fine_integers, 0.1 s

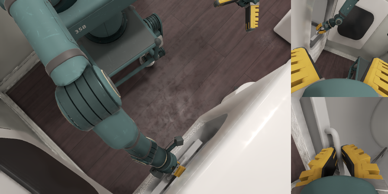R 680 -117 551, 62 30 -72, 72 14 68, 7. L 403 272 767, 28 -94 -19, -93 -32 20, 87. Camera 560 -169 1435, -17 12 -98, 59 80 0
67960,-11669,55085,16111,20951,9472,655,40307,27209,76682,16553,-9878,11736,8696

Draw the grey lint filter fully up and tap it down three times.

68157,-11568,49785,16026,20961,9529,20,40321,27236,76648,16542,-9871,11737,8702
